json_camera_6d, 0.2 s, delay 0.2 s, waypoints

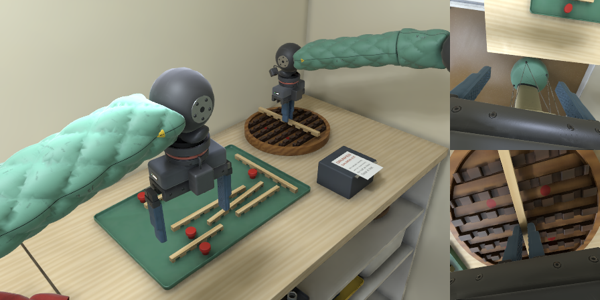R 208 -110 1465, 4 84 54, 73 -39 56, 11. L -51 108 709, 4 84 54, 81 -34 48, 110. Camera 769, -4 -84 -54
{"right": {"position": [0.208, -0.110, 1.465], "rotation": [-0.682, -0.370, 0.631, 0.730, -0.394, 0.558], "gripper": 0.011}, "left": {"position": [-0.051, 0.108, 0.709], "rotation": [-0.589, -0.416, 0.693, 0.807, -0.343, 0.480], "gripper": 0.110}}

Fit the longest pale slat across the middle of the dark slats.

{"right": {"position": [0.206, -0.109, 1.465], "rotation": [-0.689, -0.369, 0.624, 0.723, -0.400, 0.563], "gripper": 0.000}, "left": {"position": [-0.050, 0.108, 0.709], "rotation": [-0.589, -0.417, 0.692, 0.807, -0.344, 0.480], "gripper": 0.110}}
